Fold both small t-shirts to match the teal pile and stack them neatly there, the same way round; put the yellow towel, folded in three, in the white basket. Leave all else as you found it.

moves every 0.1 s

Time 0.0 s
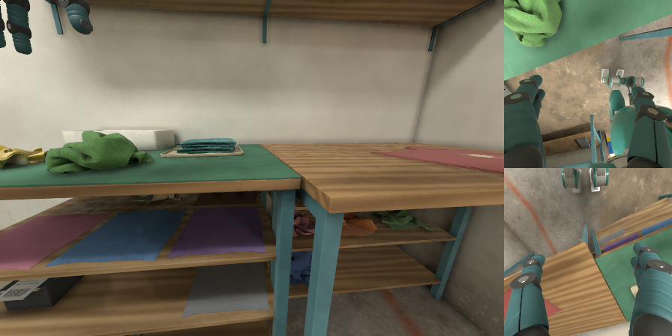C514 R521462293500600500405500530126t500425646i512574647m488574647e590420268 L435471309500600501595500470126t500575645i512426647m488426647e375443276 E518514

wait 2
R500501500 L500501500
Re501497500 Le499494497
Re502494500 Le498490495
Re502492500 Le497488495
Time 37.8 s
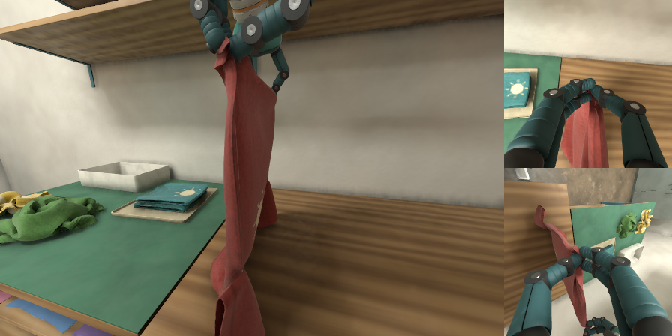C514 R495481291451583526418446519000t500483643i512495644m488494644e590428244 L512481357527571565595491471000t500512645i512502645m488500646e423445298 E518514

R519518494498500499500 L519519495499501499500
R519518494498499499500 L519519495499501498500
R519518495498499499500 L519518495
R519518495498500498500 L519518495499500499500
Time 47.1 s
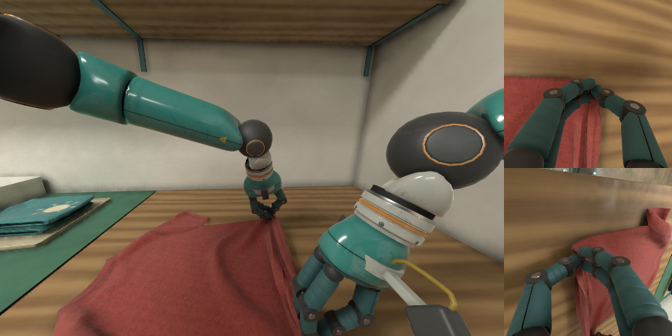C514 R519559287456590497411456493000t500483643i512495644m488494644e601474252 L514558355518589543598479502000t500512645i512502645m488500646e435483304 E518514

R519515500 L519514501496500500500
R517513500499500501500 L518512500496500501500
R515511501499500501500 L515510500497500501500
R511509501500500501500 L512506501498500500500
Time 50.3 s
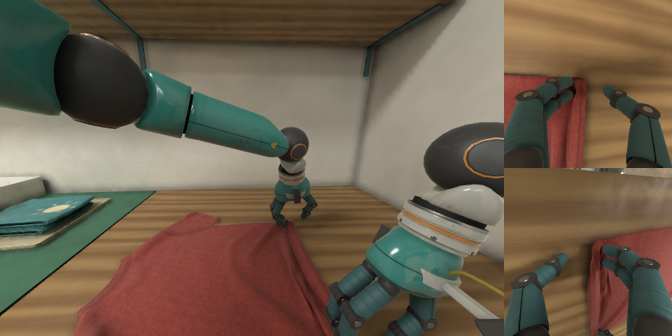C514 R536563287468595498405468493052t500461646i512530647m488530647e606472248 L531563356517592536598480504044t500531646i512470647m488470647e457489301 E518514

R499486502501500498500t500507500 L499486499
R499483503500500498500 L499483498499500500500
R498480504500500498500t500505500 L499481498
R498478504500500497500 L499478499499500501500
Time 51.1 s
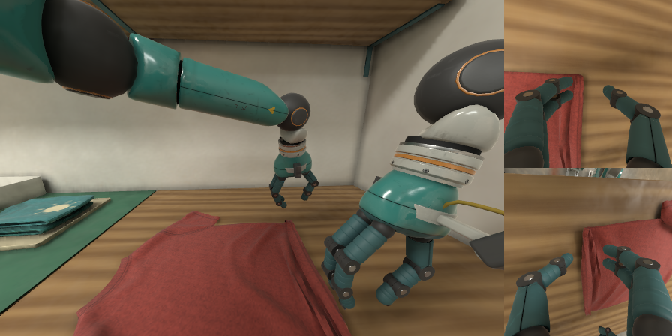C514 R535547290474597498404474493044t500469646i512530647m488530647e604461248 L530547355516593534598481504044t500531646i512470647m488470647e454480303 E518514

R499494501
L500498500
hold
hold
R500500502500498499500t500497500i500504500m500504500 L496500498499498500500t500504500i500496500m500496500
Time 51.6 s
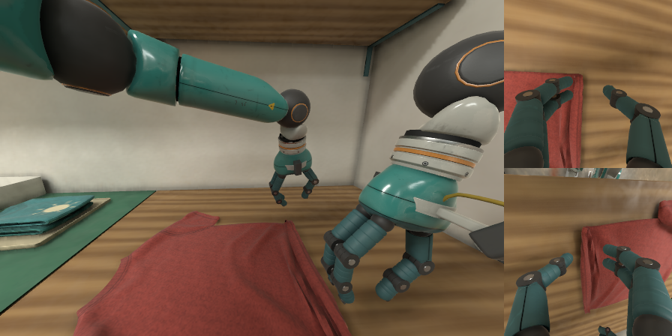C514 R535546290474597498404474493044t500469646i512530647m488530647e604461248 L530546355516593534598481505044t500531646i512470647m488470647e453479303 E518514

R500501505501495499500t500488500i500512500m500512500 L492500495498495500500t500513500i500487500m500488500
R499501508502492499500t500480500i500520500m500520500 L487500492498492500500t500520500i500480500m500480500
R499501509502490498500t500475500i500525500m500525500 L483501490497490499500t500525500i500474500m500474500
R499501511502488498500t500476500i500525500m500525500 L478501488496488499500t500526500i500473500m500476500
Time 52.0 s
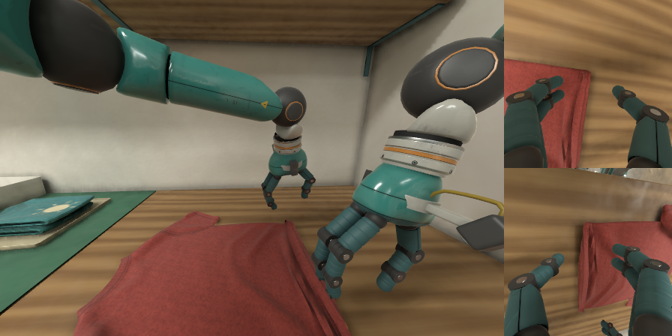C514 R535546293476597498405476482079t500451646i512548647m488547647e602462250 L525546352513594532597481516081t500550646i512452647m488452647e448478304 E518514

R499502513503485498500t500476500i500526499m500526499 L476502486495486499500t500525500i500478500m500478500e480494502
R499503514503484497500 L476503484495485499500t500518499
R498503513503484497500m500511499 L477502485495484499500t500508499i500491499m500489499
R498503513503485498500t500494499 L477504485494484499500t500503499
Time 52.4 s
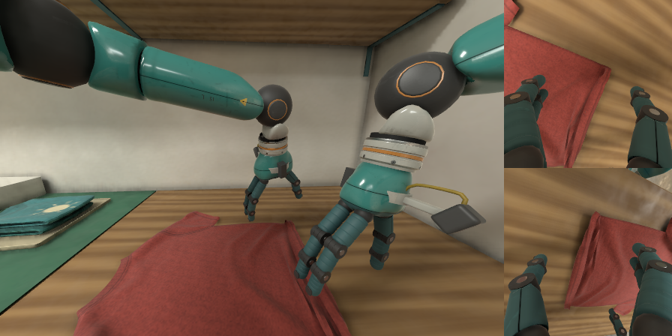C514 R534547298480598496410481460126t500428646i512573646m488573646e598464254 L514547345509596528591481538126t500574646i512429647m488429647e440477305 E518514

R499503513504485498500t500497499i500501500m500501500 L478503486494484499500t500501500
R499504513504485497500e489501508 L479503486495485499500
R499504512503484497500e488501508 L481504487495485499500
R499504511503484497500 L482505487495485499500
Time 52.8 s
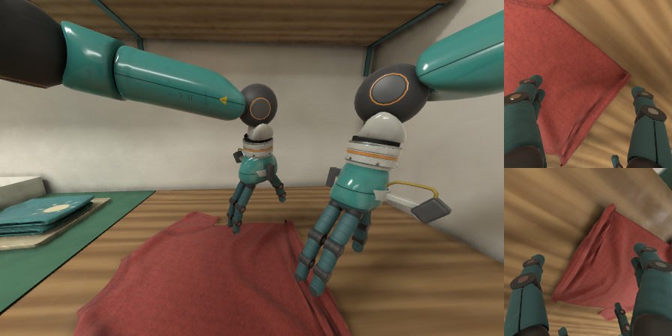C514 R534549304485599497422486439126t500425646i512574646m488574646e593465257 L505549339505597522579483559126t500575645i512426646m488426646e432477305 E517514

R499504511503485498500 L483504487495484499500
R499505511503485498500 L484504487495484499500
R499505512503484497500 L485505487495485499500
R498504511503484497500 L486505488495485499500
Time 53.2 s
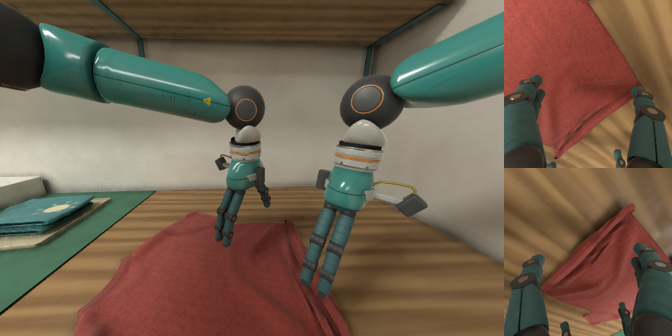C514 R534551309489599498437492422126t500425646i512574646m488574646e589468260 L498551333502599516563486576126t500575646i512426646m488426646e426478304 E518514

R496504511502485498500 L487505487496484499500
R493505511502484498500 L487505486496484500500
R490506512502484498500 L487506486496484500500
R487506512501484498500e479504509 L488506486497484499500
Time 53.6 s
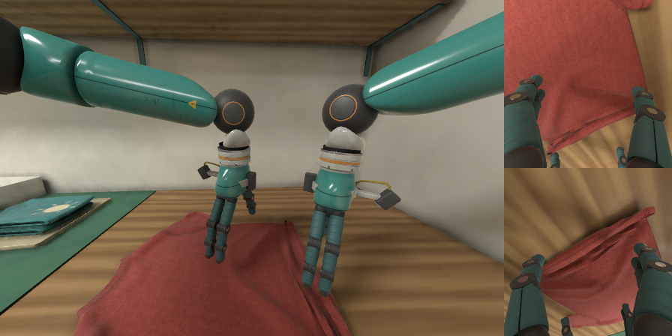C514 R531553314492600499457496410126t500425646i512574646m488574646e584471263 L492553328500599510543491590126t500575646i512426646m488426646e421479303 E518514

R485506511501484498500 L488506486497484499500
R483506511501484497500 L489508486497484499500
R483508509501485497500 L490509487497485500500
R483509508501484498500 L491510489496485500500
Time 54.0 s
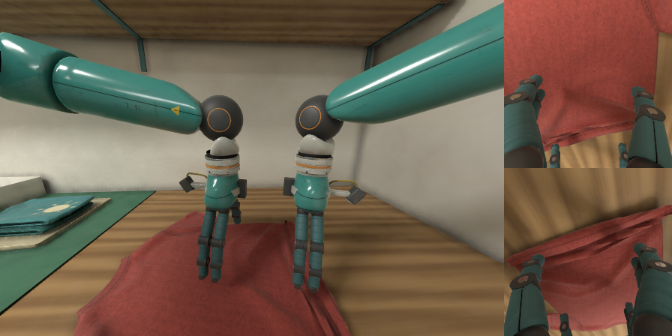C514 R524556318496600498479498402126t500425646i512574646m488574646e574474266 L488556322499600506521494598126t500575646i512426646m488426646e417481302 E518514

R485509507502484498500 L493511490496484499500
R487510506502484498500 L495512493497484499500
R490511504501485498500 L496513495497485499500
R494512501500490499500 L498514498498490500500
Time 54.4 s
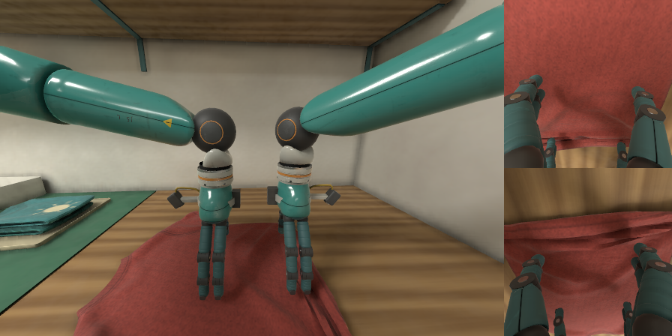C514 R519560320499600500503500400126t500425646i512574646m488574646e566478268 L485561318500600501497499600126t500575646i512426646m488426646e415484301 E518514

R497512500501495499500 L500515499499495500500
R499511500 L501514500
R499509500 L500512500
R499505500 L499507500500500500500
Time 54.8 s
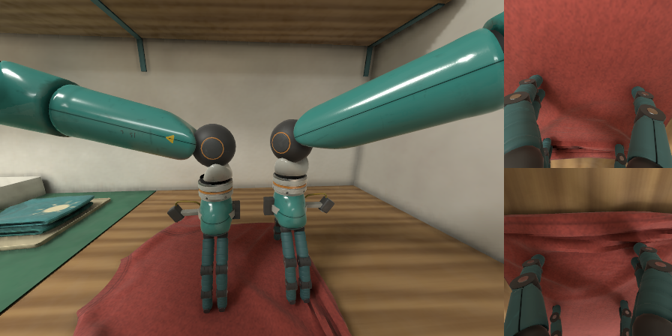C514 R518565321500600500507500400126t500425646i512574646m488574646e564481268 L485567318500600500493500600126t500575646i512426646m488426646e415488301 E518514

hold
hold
hold
R501501500 Lt500499500
R503503501
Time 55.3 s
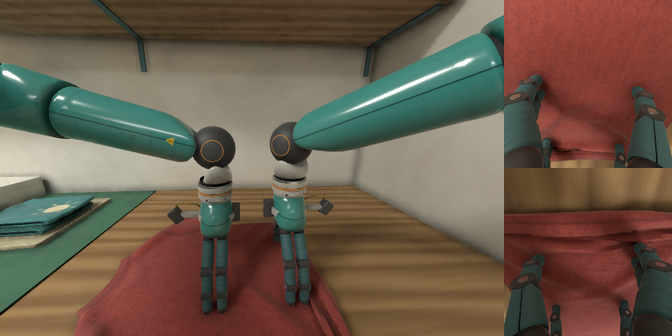C514 R518565320500600500507500400126t500425646i512574646m488574646e564481268 L485568318500600500493500600126t500576645i512426646m488426646e415488301 E518514

R505504501 L500502500
R506504501 L500503500
R507502501e504498500 Lm500500501
R509501501e505497500
